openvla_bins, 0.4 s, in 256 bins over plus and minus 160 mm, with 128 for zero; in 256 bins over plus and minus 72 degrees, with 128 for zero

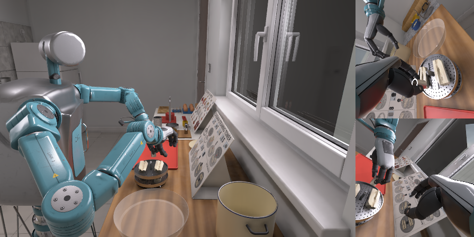R -36 119 859, 21 76 62, 46 -64 62, 40, tips 15 19 124, 21 74 125, 4 75 125. L -115 145 1004, 24 88 41, -50 -25 83, 17, tips 16 -30 124, 21 -62 125, 4 -62 126. Base. Camera 573, 1 -96 -29

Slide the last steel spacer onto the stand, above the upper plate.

128 128 128 128 128 128 106 128 128 128 128 128 128 128 128 128 123 134 104 128 132 129 5 128 128 128 128 128 128 128 128 128 128 128 128
